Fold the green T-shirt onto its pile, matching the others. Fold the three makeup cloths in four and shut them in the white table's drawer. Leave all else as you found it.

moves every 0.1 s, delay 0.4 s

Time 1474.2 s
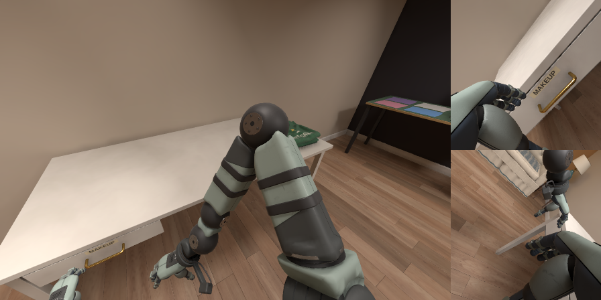C533 R462642292500600499402500482080t513489603i518589604m504589606r489590602e517534318 L390655289483595525554531421081t512511603i518411604m503411605r489410602e386569208 E458532

hold
hold
hold
hold
hold
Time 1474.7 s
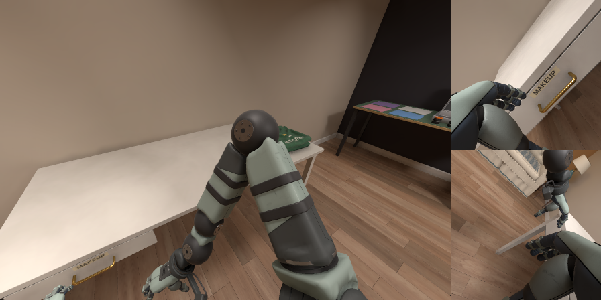C532 R461642292500600499402500481080t513489603i518589604m504589606r489590602e515534319 L389655288482595525555531422081t512511603i518411604m503411605r489410602e387570207 E457532

hold
hold
hold
hold
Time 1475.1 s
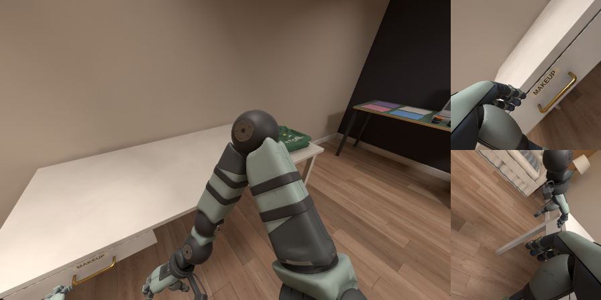C532 R461642292500600499402500481080t513489603i518589604m504589606r489590602e515534319 L389655288482595525555531422081t512511603i518411604m503411605r489410602e387570207 E457532

hold
hold
hold
hold
hold
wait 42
done
